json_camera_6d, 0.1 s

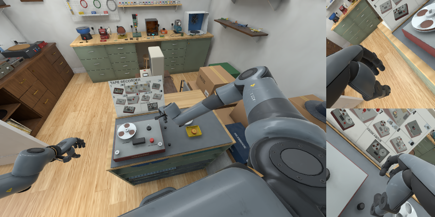R 1 65 791, 0 66 75, -29 -72 63, 27, tips 17 17 108, 27 76 109, 6 44 75, -13 40 66. L -458 231 597, 0 66 75, 14 74 -66, 35, tips 17 -21 124, 26 -73 125, 6 -72 124, -15 -72 121. Base. Head -19 49. Camera 750, 0 -66 -75
{"right": {"position": [0.001, 0.065, 0.791], "rotation": [-0.956, 0.221, -0.194, -0.294, -0.718, 0.630], "gripper": 0.027, "thumb": [0.017, 0.017, 0.108], "index": [0.027, 0.076, 0.109], "middle": [0.006, 0.044, 0.075], "ring": [-0.013, 0.040, 0.066]}, "left": {"position": [-0.458, 0.231, 0.597], "rotation": [0.990, -0.101, 0.096, 0.139, 0.740, -0.658], "gripper": 0.035, "thumb": [0.017, -0.021, 0.124], "index": [0.026, -0.073, 0.125], "middle": [0.006, -0.072, 0.124], "ring": [-0.015, -0.072, 0.121]}, "base": [0.000, 0.000, 0.000], "head": [-0.340, 0.849]}

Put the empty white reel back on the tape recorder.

{"right": {"position": [0.050, 0.061, 0.813], "rotation": [-0.956, 0.220, -0.194, -0.293, -0.718, 0.631], "gripper": 0.027, "thumb": [0.017, 0.017, 0.108], "index": [0.027, 0.076, 0.109], "middle": [0.006, 0.044, 0.075], "ring": [-0.013, 0.040, 0.066]}, "left": {"position": [-0.458, 0.231, 0.596], "rotation": [0.990, -0.101, 0.096, 0.140, 0.741, -0.657], "gripper": 0.035, "thumb": [0.017, -0.021, 0.124], "index": [0.026, -0.073, 0.125], "middle": [0.006, -0.072, 0.125], "ring": [-0.015, -0.072, 0.121]}, "base": [0.000, 0.000, 0.000], "head": [-0.339, 0.849]}
